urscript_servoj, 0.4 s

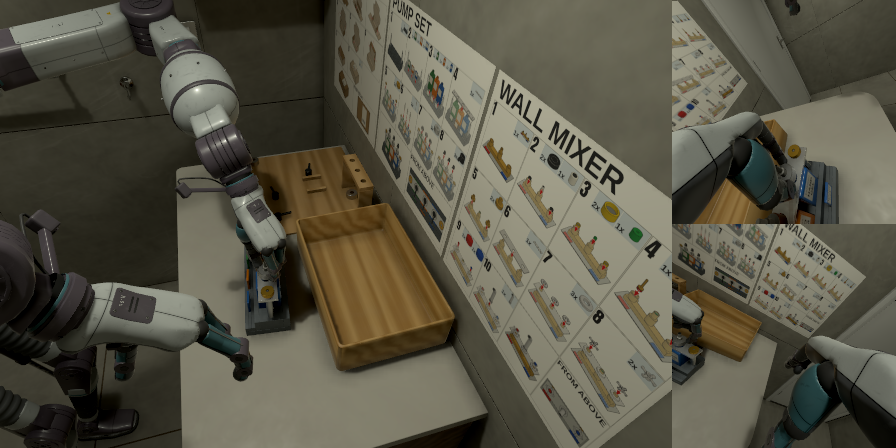R joints 61 60 -17 125 61 -99 38, 613 -354 1210, 1 0 -100, 100 0 1, 119, tips 21 -14 152, 30 130 154, 6 130 154. L joints 115 33 -107 104 75 -42 29, 699 -52 1036, 0 1 -100, -64 77 1, 13, tips 22 -34 153, 23 -81 155, 9 -54 80. Torso joints 514. Camera 765 -637 1711, 10 72 -69, 99 -11 2
servoj([1.0726, 1.0553, -0.2898, 2.1762, 1.0564, -1.7273, 0.6678]) # right
rq_move(0) # right
set_thumb([0.021, -0.014, 0.152]) # right
set_index([0.030, 0.130, 0.154]) # right
set_middle([0.006, 0.130, 0.154]) # right
servoj([2.0083, 0.5708, -1.8634, 1.8185, 1.3100, -0.7408, 0.5099]) # left
rq_move(227) # left
set_thumb([0.022, -0.034, 0.153]) # left
set_index([0.023, -0.081, 0.155]) # left
set_middle([0.009, -0.054, 0.080]) # left
set_torso([0.514])

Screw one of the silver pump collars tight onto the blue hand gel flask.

servoj([1.0682, 1.0558, -0.2908, 2.1747, 1.0552, -1.7246, 0.6667]) # right
set_middle([0.006, 0.130, 0.155]) # right
servoj([1.8521, 0.5696, -1.6712, 1.8824, 0.9921, -1.0502, 0.9781]) # left
rq_move(225) # left
set_thumb([0.022, -0.033, 0.153]) # left
set_index([0.023, -0.082, 0.155]) # left
